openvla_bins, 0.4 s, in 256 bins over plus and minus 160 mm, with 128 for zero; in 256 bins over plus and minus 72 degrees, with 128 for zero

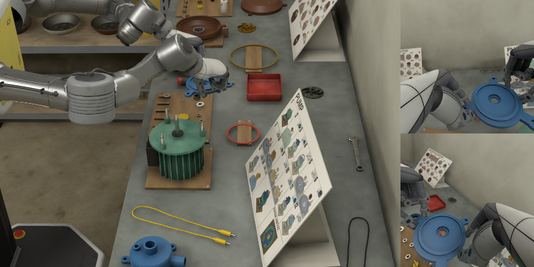R 33 -123 1889, 1 64 77, 93 -29 23, 15, tips 15 28 135, 16 71 135, 7 47 74, -11 45 66. L -10 -184 1981, 24 95 20, -93 29 -23, 3, tips 16 -37 134, 17 -64 135, 7 -49 68, -11 -46 60. Base. Camera 1246, -4 -81 -59

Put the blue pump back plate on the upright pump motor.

116 141 114 127 126 126 1 128 125 129 128 130 129 128 127 127 128 128 127 114 141 114 128 126 127 0 128 128 128 128 128 128 128 128 128 128 128 128 128 128 128
